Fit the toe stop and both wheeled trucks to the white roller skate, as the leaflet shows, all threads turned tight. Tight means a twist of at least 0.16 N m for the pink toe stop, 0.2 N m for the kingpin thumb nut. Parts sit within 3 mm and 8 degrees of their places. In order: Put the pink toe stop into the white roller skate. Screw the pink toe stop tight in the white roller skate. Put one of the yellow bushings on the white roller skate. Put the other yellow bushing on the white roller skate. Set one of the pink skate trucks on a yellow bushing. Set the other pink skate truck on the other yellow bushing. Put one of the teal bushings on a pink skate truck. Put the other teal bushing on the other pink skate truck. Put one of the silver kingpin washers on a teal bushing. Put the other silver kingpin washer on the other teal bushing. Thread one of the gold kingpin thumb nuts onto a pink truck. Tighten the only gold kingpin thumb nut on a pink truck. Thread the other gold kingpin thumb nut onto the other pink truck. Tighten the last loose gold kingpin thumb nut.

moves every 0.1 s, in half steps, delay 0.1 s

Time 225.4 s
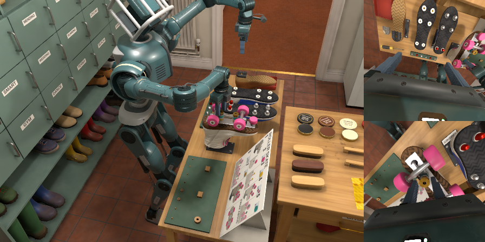C542 R530760551500600500540500592033e492691488 L563714618499600501475500403110e524671680

R500500500501396502500
R500500500500396500500
R500502500499400498488
R500500500500422500500e499502498
R498500501500454500500
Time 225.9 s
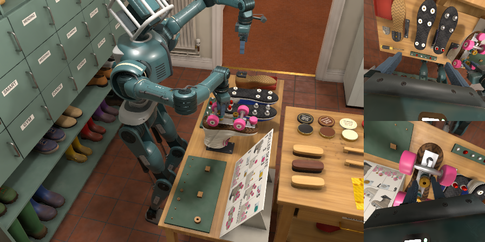C542 R530760550500600500452500588026e492692488 L563714618499600501475501403110e524671680

R500500500500492500500
R500500500500528500500
R500500500500566500495
R500500500500592500500e501488504
R500500500500602500500
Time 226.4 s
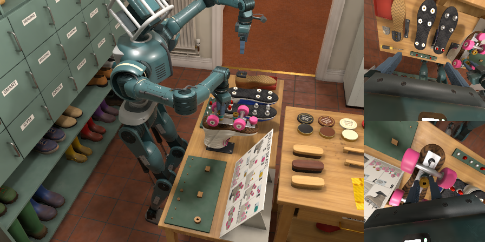C542 R530760550500600500478500598024e492691488 L563714618499600501475500403110e524671680

R500500500500604500500
R500500500500606500500
R500500500500606500500
R500500500500606500500e501488504
R500500500500606500500
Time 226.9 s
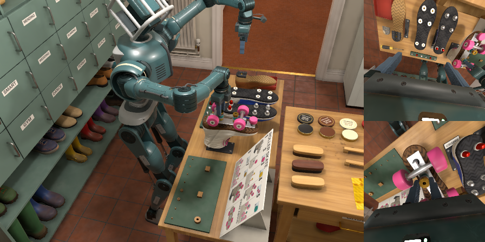C542 R530760551500600500570500571024e492689488 L563714618499600501475500403110e524671680

R500500500500604500500
R499500498500604500500
R499500498498606501500e501488504
R499500498498606501500
R499500498500604500500
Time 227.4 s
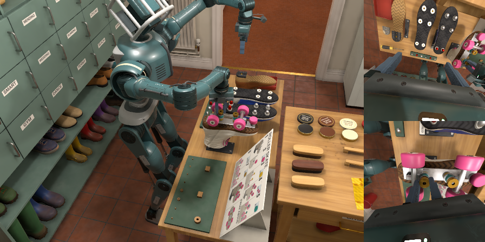C542 R530761551500600500598500479024e492687489 L563714618499600501475500403110e524671680

R499500498500604500500
R499500498500606500500e499484506
R499500498500606500500
R497500500498606501500
R497500500498606501500
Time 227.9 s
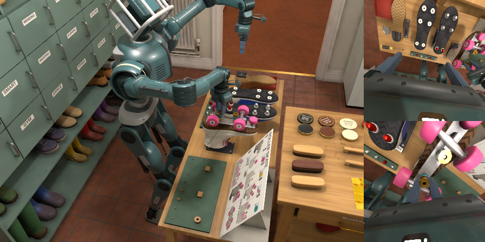C542 R530761551500600500525500403024e492684490 L563714618499600501475500403110e524671680

R497500500500604500500
R497500500500606500500e500482507
R497500500501606502500
R497500500501604502500
R497500500498604501500
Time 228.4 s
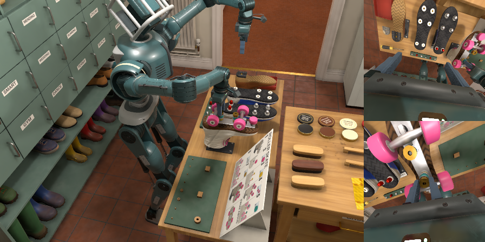C542 R530761550500600500432500427024e492680491 L563714618499600501475500403110e524671680

R498500501498606501500e501482512
R498500501500604500500
R498500501500600500500
R498500501500576500500
R498500501500548500500
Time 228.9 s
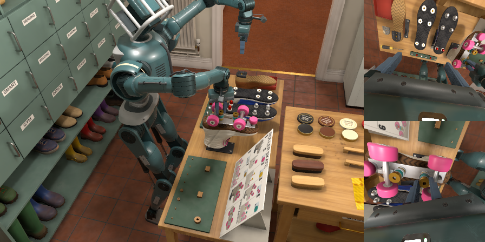C542 R530761550500600500400500508024e492676494 L563714618499600501475501403110e524671680

R500500500500524500500
hold
hold
R500500500500484500510
R498502501500464500509
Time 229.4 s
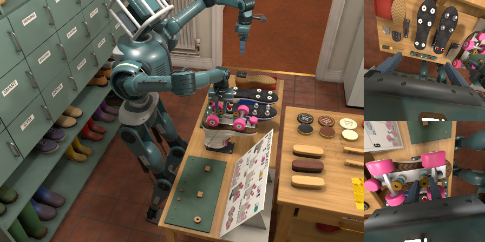C542 R530761550500600500401500514026e492676494 L563714618499600501475500403110e524671680

R500502500500434500500
R500500500500408500500e501510494
R500498500500398500500
R500500500500394500500
R500500500500394500500
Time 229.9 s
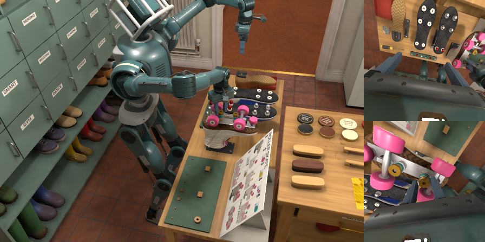C542 R530761551500600500416500445033e492680492 L563714618499600501475500403110e524671680

R500500500500396500500
R500500500500396500500
R500500500500394500500e500508497
R502500499500394500500
R500500500500394500500
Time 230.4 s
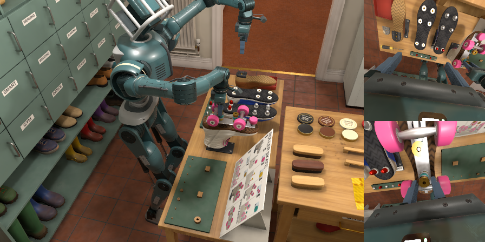C542 R530761551500600500512500401033e492683490 L563714618499600501475500403110e524671680

R500500500500394500500
R500500500500396500500
R500500500500396500500e499510496
R500502500501394502500
R500500500501394502500
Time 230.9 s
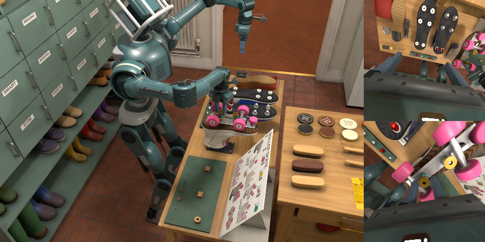C542 R530761550500600500585500448033e492687489 L563714618499600501475500403110e524671680

R500500500500396500500e500502500
R500500500500396500500
R500500500500396500500
R500500500500394500500
R500500500500394500500
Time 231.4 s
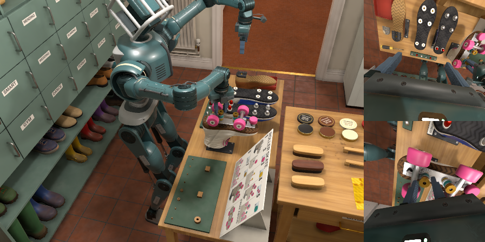C542 R530761551500600500585500553033e492689489 L563714618499600501475500403110e524671680

R500500500500396500500e500502500
R500500500501396502500
R498500501501394502500
R500500500500394500500
R500500500500394500500
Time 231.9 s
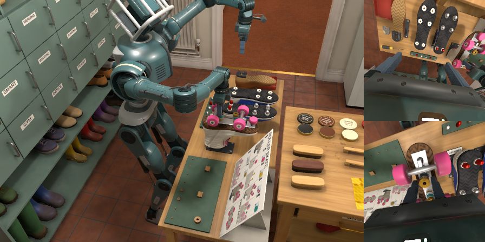C542 R530761550500600500501500600033e492692488 L563714618499600501475500403110e524671680

R500500500500400500488e500500500
R500500500502424499500
R500500500500454500500
R501500502500492500500
R501500502500528500500
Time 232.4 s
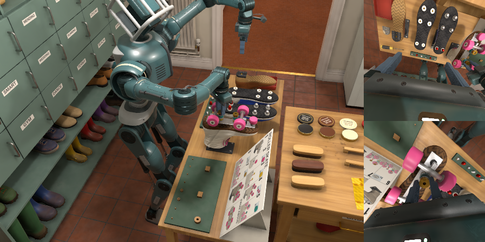C542 R530761550500600500448500585025e492692488 L563714618499600501475501403110e524671680

R501500502500564500494
R501500502500592500500
R501500502500604500500
R500500500500606500500e501486504
R500500500500606500500
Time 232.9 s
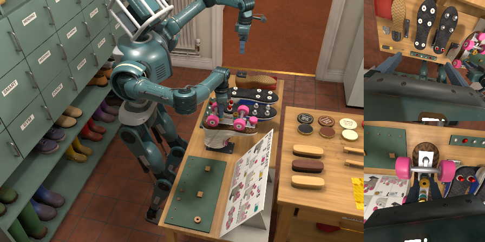C542 R530761551500600500527500596025e492691488 L563714618499600501475501403110e524671680

R500500500500606500500
R502500499498606501500
R502500499498604501500
R500500500499604498500
R499500498499606498500e498488501
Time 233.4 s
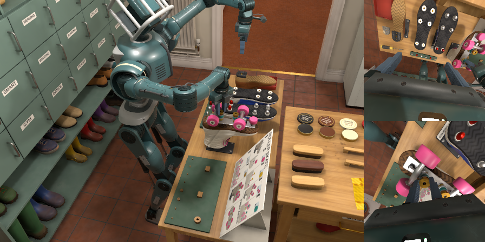C542 R530761551500600500592500538025e492689489 L563714618499600501475500403110e524671680

R499500498500606500500
R499500498500606500500
R499500498498604501500e500488503
R499500498498604501500
R499500498500606500500
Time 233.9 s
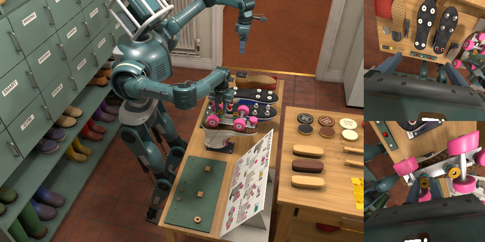C542 R530761551500600500576500435025e492686490 L563714618499600501475500403110e524671680

R499500498500606500500e500484507
R497500500500604500500
R497500500498606501500
R499500498498606501500
R500500500500604500500
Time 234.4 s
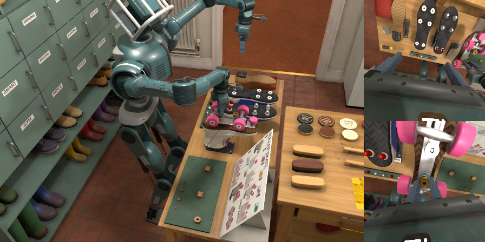C542 R530761551500600500486500401024e492683491 L563714618499600501475500403110e524671680

R500500500500606500500e500484507
R500500500500606500500
R500500500500606500500
R499500498500604500500
R499500498500604500500e500482510
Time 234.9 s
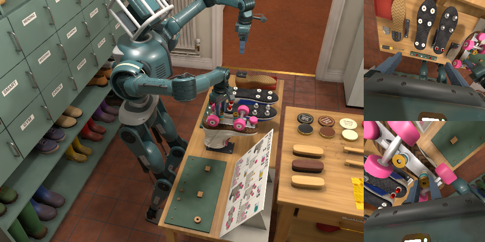C542 R530761551500600500409500459024e492679492 L563714618499600501475500403110e524671680

R499500498498600501500
R499500498498578501500
R499500498500550500500
R499500498500524500500
hold
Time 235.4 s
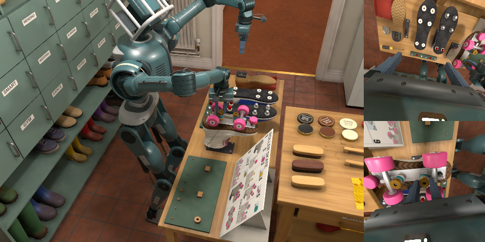C542 R530761551500600500402500518024e492676494 L563714618499600501475500403110e524671680

hold
R500500500500484500510
R500500500500462500509
R500500500500432500500
R500500500500408500500
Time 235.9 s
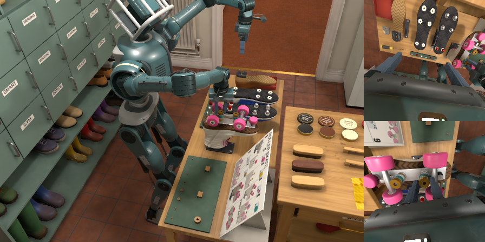C542 R530761551500600500400500491033e492678493 L563714618499600501475500403110e524671680

R500502500500398500500
R500500500500396500500e500508497
R500500500500394500500
R500500500500394500500
R500500500500394500500
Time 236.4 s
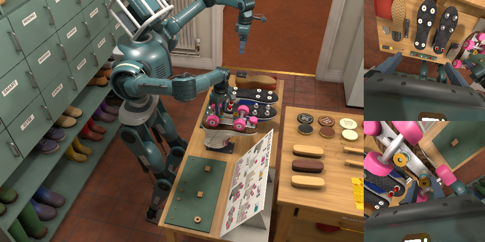C542 R530761551500600500445500417033e492682491 L563714618499600501475500403110e524671680

R500500500500396500500
R500500500500396500500
R500500500500396500500
R500500500500396500500e499508496
R501500502500394500500
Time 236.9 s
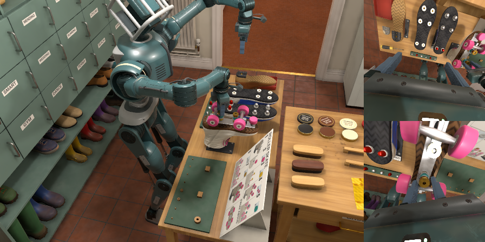C542 R530761551500600500540500408033e492685490 L563714618499600501475500403110e524671680

R500500500500394500500
R500500500501394502500e499508496
R500500500501396502500
R500500500500396500500
R500500500502394499500
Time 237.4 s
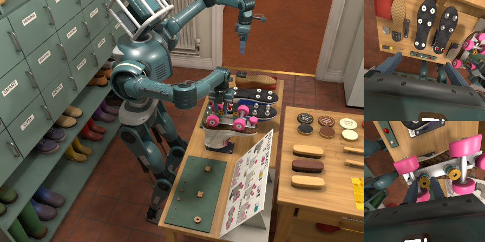C542 R530761551499600500599501485033e493688489 L563714618499600501475500403110e524671680

R500500500502394499500e500504500
R500500500500396500500
R500500500500396500500
R500500500500394500500
R500500500500394500500
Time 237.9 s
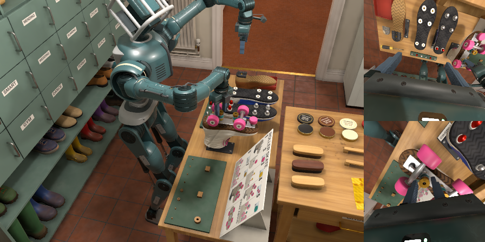C542 R530761551500600500558500582033e492691488 L563714618499600501475500403110e524671680

R500500500500396500500e500502500
R500500500500396500500
R500500500500394500500
R500502500500400500488
R500500500500424500500
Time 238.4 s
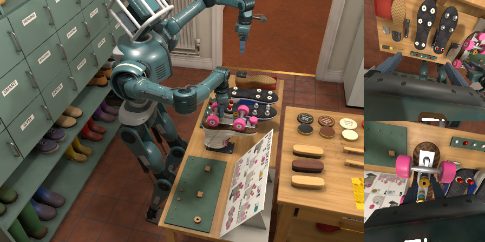C542 R530761551500600500472500596033e492693488 L563714618499600501475500403110e524671680

R500500500500454500500
R498500501500492500500
R498500501500528500500
R498500501500564500494e502488506
R498500501500592500500
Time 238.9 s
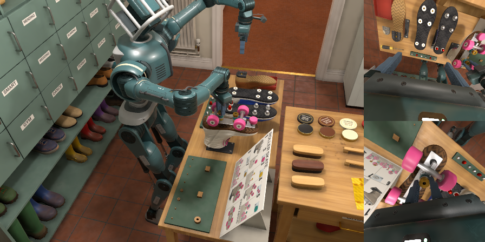C542 R530761551500600500461500592026e492692488 L563714618499600501475501403110e524671680

R500500500500602500500
R500500500500604500500
R500500500500606500500
R498500501500606500500e501492502
R498500501500606500500
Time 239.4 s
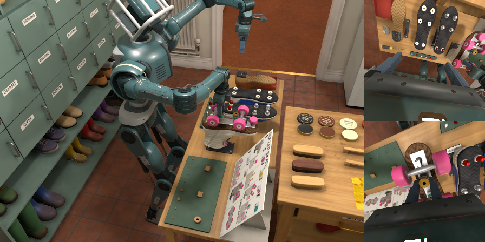C542 R530761551500600500562500578026e492691488 L563714618499600501475500403110e524671680

R498500501500606500500e501488504
R500500500500604500500
R500500500500606500500
R500500500500606500500
R500500500500606500500e501488504
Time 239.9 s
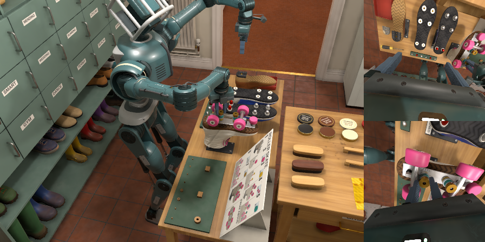C542 R530761551500600500599500489026e492688489 L563714618499600501475500403110e524671680

R500500500500606500500
R500500500500604500500
R500500500500604500500
R500500500500606500500e500484507
R500500500500606500500
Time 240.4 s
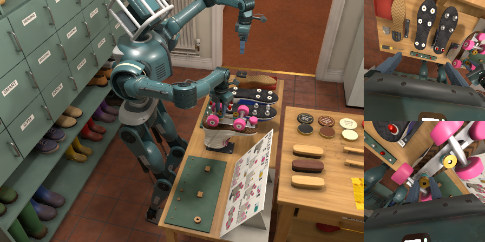C542 R530761551500600500553500415026e492685490 L563714618499600501475501403110e524671680

R500500500500604500500
R500500500500604500500
R500500500500606500500
R500500500500606500500e500484507
R500500500500604500500
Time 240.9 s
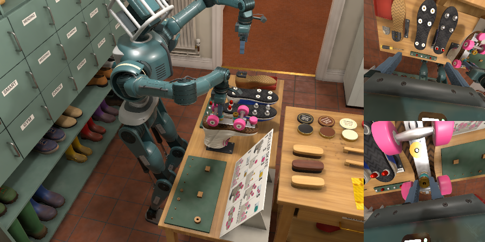C542 R530761551500600500457500410026e492682491 L563714618499600501475500403110e524671680

R500500500500606500500
R500500500500606500500
R500500500500604500500
R500500500500600500500e501482512
R500500500500576500500
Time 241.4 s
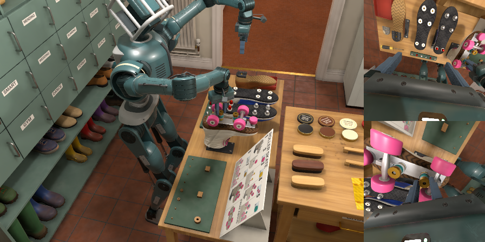C542 R530761551500600500401500487026e492678493 L563714618499600501475501403110e524671680

R500500500498548501500
R500500500498524501500
hold
hold
R500500500500484500510
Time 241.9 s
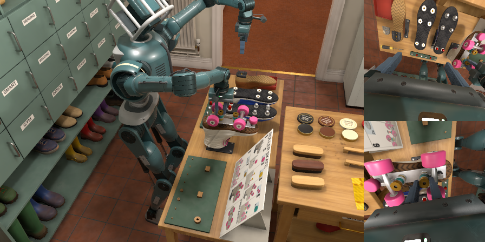C542 R530761551500600500402500519026e492677494 L563714618499600501475500403110e524671680

R500500500500464500507
R500500500500436500500
R500500500500412500500
R500500500501402502500
R500500500501400502500
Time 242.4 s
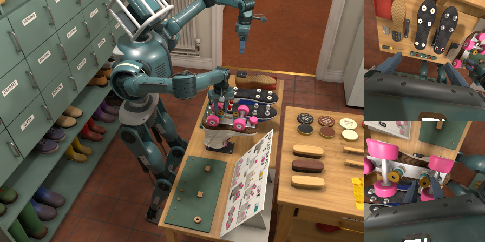C542 R530761551500600500407500464033e492680492 L563714618499600501475500403110e524671680

R500500500502400499500e499510496
R500500500502400499500
R500500500500400500500
R500500500500400500500
R500500500500400500500
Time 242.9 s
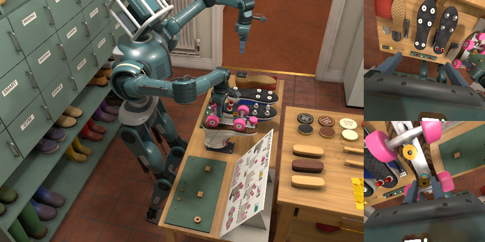C542 R530761551500600500485500401033e492684491 L563714618499600501475500403110e524671680

R500500500500400500500e500506497
R500502500500400500500
R500500500500400500500
R500500500500400500500
R500500500500398500500
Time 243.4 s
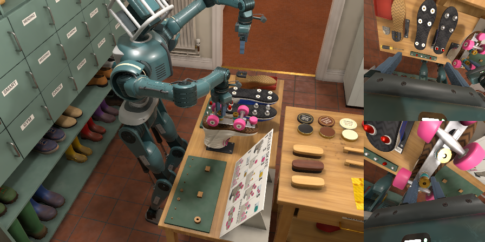C542 R530761551500600500565500424033e493687490 L563714618499600501475500403110e524671680

R498500501501400502500e500504500
R500500500501400502500
R500500500502400499500
R500500500502400499500
R500500500500400500500
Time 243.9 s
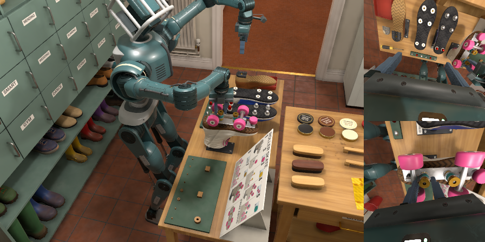C542 R530761551500600500598500519033e492689489 L563714618499600501475500403110e524671680

R500500500500400500500e500506497
R500500500500400500500
R500500500500404500467
R500502500500426500500
R500500500500454500500
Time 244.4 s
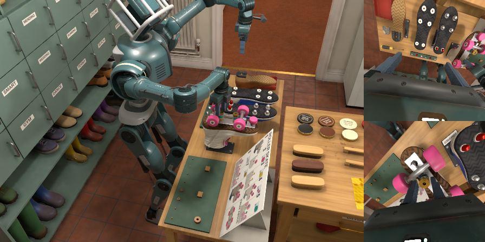C542 R530762551500600500549500587026e492691488 L563714618499600501475500403110e524671680

R500500500500476500500
hold
hold
hold
hold
R500500500500516500500e501490504
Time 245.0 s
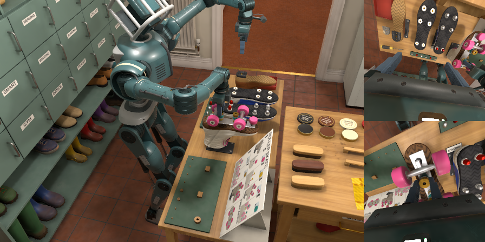C542 R530761551500600500539500592025e492692488 L563714618499600501475500403110e524671680

R500500500500536500500
R500500500500568500500
R500500500500596500500
R500500500500606500500
R500500500500608500500
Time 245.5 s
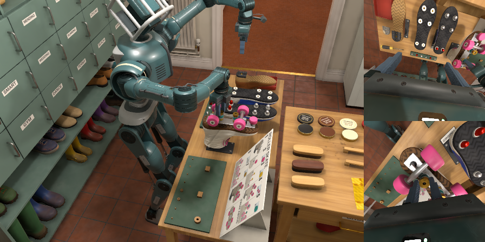C542 R530762551500600500584500554025e492690488 L563714618499600501475500403110e524671680

R500500500500610500500e501486504
R500500500500608500500
R500500500500594500500
R500500500500578500500
R500500500498572501500
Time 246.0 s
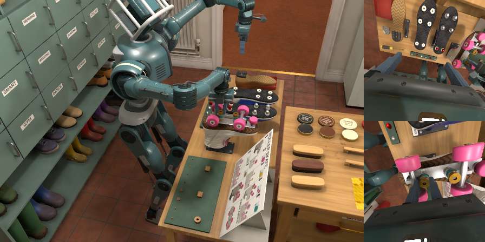C542 R530762551500600500593500463025e492688489 L563714618499600501475501403110e524671680

R499500498498572501500
R499500498500572500500e498490501
R499500498500570500500
R498500501500570500500
R498500501500572500500
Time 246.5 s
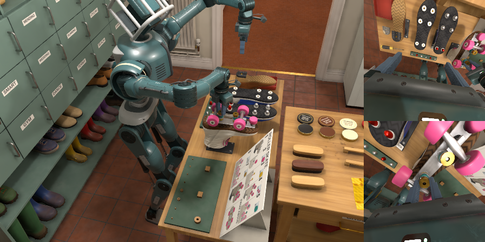C542 R530762551500600500542500409025e492686490 L563714618499600501475500403110e524671680

R498500501500572500500e499486506
R498500501500570500500
R498500501500570500500
R498500501500572500500
R498500501500572500500
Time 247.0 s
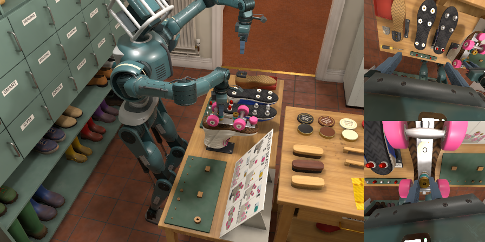C542 R530762551500600500476500403025e492683491 L563714618499600501475501403110e524671680

R500502500500570500500
R500502500500570500500
R500502500500572500500
R500502500500572500500e500484507
R500500500500496500500
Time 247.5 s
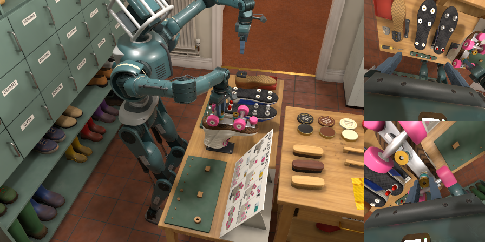C542 R530762551500600500421500438024e492681492 L563714618499600501475501403110e524671680

R500500500500468500500
hold
hold
hold
R500500500500510500500
R500500500500522500500
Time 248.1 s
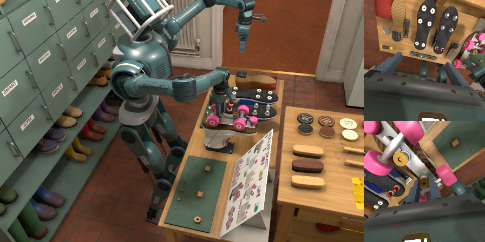C542 R530762551500600500429500430024e492681492 L563714618499600501475500403110e524671680

R500500500500528500500
R502500499500528500500
R502500499500520500500
hold
hold
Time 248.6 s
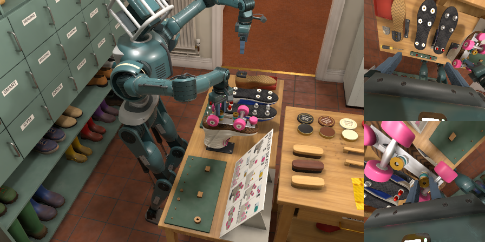C542 R530762551500600500418500443024e492681492 L563714618499600501475500403110e524671680

R500500500500504500510
hold
hold
R500500500
R500498500
